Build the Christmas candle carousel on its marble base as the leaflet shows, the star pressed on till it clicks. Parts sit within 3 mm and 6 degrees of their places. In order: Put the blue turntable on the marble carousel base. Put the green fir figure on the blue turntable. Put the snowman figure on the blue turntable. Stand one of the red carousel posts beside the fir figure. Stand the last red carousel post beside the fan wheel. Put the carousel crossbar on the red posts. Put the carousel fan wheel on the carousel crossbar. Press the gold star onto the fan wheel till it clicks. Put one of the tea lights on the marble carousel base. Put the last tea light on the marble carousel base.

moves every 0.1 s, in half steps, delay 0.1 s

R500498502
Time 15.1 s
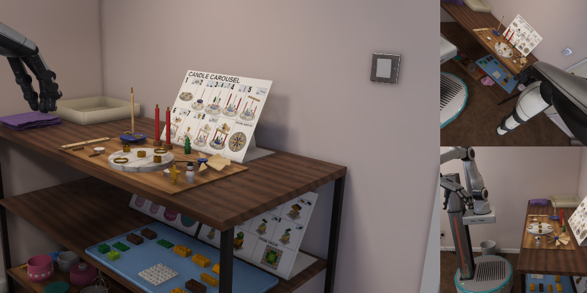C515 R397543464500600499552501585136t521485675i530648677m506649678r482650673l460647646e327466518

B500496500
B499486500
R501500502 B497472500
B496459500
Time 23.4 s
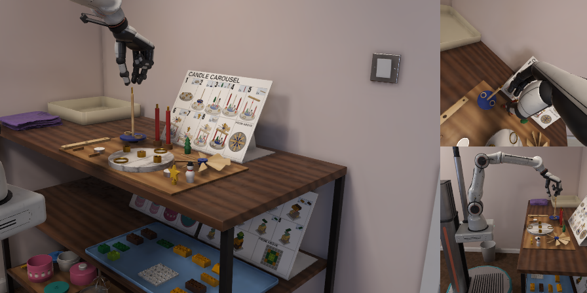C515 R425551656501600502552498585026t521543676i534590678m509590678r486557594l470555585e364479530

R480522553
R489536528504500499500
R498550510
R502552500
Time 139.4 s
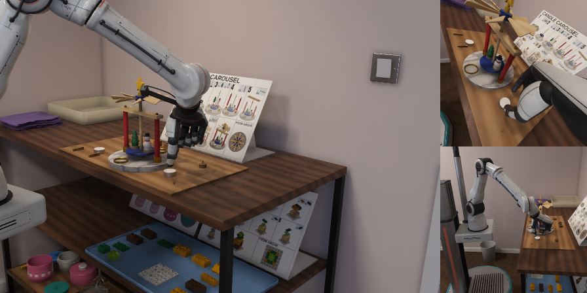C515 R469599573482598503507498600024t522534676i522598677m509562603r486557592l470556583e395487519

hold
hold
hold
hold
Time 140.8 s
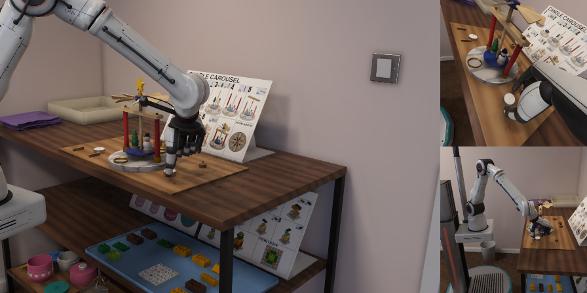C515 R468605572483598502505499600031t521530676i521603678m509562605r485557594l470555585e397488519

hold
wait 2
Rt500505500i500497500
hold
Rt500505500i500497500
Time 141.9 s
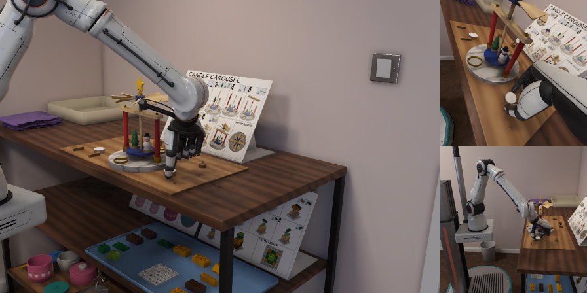C515 R467607572483598502505499600021t522537676i522598678m509561605r485557594l470555585e398488519

Rt500503500i500496500
Rt499503500
Rt500499500i499500500
Rt500504499i500496499m500500499r500500499l501500499
Rt501509498i501491498m500500496r500500496l501500496
Rt501513497i502487497m500499495
Rm500500495r500500496l501501496
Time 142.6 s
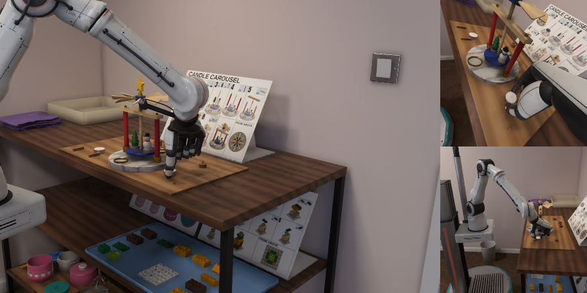C515 R467607572483598502505499600017t522540676i522595678m509562604r486557593l470555584e398488519

Rt501513497m500500495r500500496l501501496
Ri501488497m500500495r500501496
Rm500500496r500501496l501501497
Rm500500496r500501496l500501497
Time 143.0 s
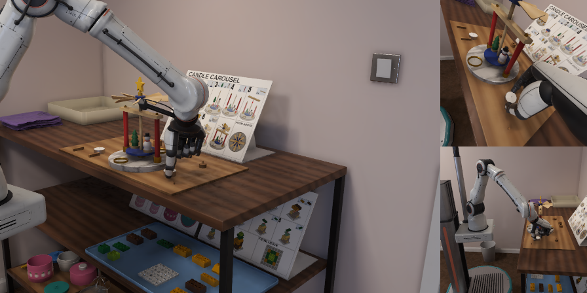C515 R467607572483598502505499600016t522541676i522595678m509561597r486557587l470557578e398488519

R498490501500498500500m500500496r500501496l500501497
R499474506500494502500m500500496r500501496l500501497
R501462523499486506500
R505460548498478508500m500502498r500502498l500501498
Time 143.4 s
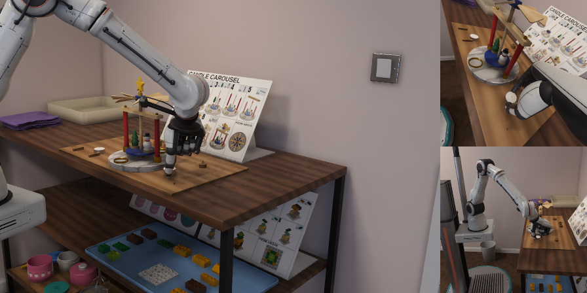C515 R467604573482598502503499600015t522541676i522594678m509561592r486558582l469558575e397488520

R507464574498474510500
R508472590498472510500
R504480599498470510500m500501499r499502498
R497488602500470510500
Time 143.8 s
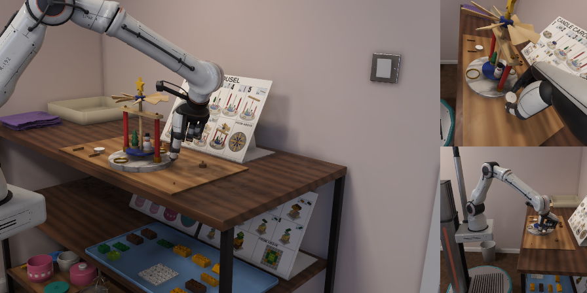C515 R468597587476597496485500599016t522541676i521594678m509563590r486560581l469559573e404494527

R487494600500472508500
R476502595500472508500
R464506582501474506500
R457512562501476506500
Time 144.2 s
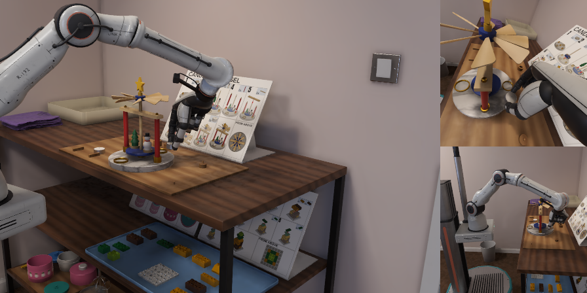C515 R466595608472595488463500593017t522541676i521594678m509564589r486561579l469559572e413507541

R458510539501482504500
R466508523501488504500
R477502511501494502500
R489502502
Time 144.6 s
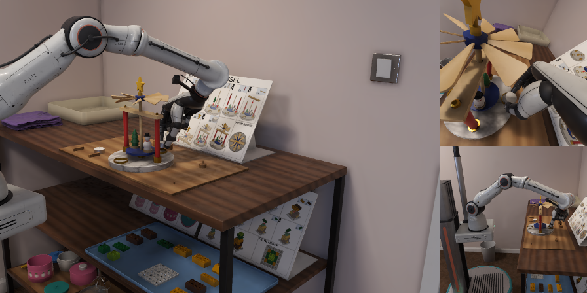C515 R457597618470594483449499586017t522541676i521594678m509564589r486561579l469559572e414512549

hold
hold
hold
R499500498
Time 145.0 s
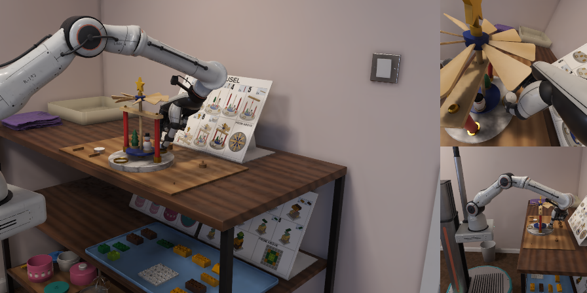C515 R456598619470594484449499586017t522541676i521594678m509564589r486561579l469559572e413512549

R497504495
R495508495
R497508497
R498508500
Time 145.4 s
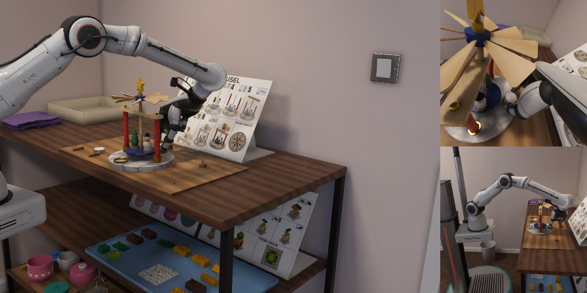C515 R455599618470594484449499586017t522541676i521594678m509564589r486561579l469559572e413512549

R504506501
R505502503
R504504501
R500506500
